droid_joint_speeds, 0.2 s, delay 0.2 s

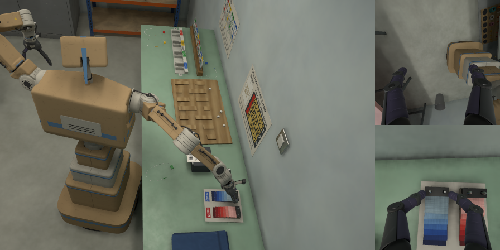R joints 73 137 -131 71 -11 15 -147, -167 -815 50, 9 -49 -86, -98 -18 0, 46, tips 0 -32 146, 0 30 147. L joints -9 131 19 124 -68 35 -128, 289 413 235, 0 0 -100, 0 -100 0, 126, tips 0 75 146, 0 -74 147. Torso joints 448. Base. Camera -938 -458 1528, 62 -2 -79, 16 -98 15

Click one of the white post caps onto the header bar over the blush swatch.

[-0.33, 0.08, 0.26, 0.28, -0.03, -0.01, 0.09, 0.64, 0.000, 0.000, 0.000, 0.000, 0.000, 0.000, 0.00, 0.00, 0.00, 0.00, 0.00, 0.00, 0.00, 0.00, 0.000, 0.000, 0.000, 0.000, 0.000, 0.000, 0.000, 0.000, 0.000, 0.00]
